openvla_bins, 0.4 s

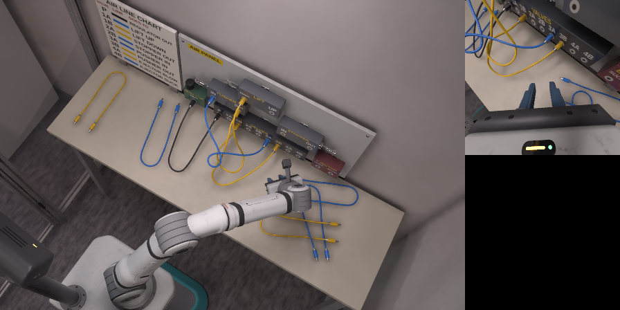R 142 82 1614, -21 -19 96, 95 -26 16, 28. Base. Camera 2536, 4 -39 -92

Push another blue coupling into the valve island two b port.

145 153 157 129 92 36 65 128 128 128
